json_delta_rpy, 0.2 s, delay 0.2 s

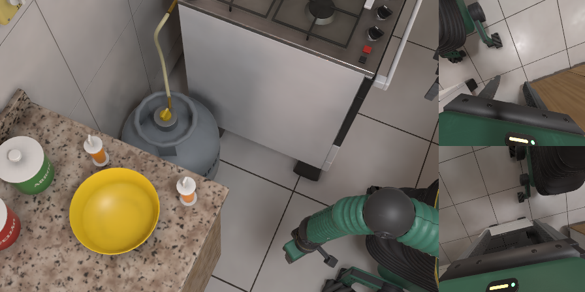R 302 -324 762, 0 0 -100, -2 100 0, 110. L 437 267 575, 0 0 -100, 53 85 0, 59. Base. Camera 479 657 2121, 19 -34 -92, -88 -47 -1

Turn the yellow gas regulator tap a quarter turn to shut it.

{"base": {"forward": 22.5, "left": 14.9, "turn_left": -3.4}}
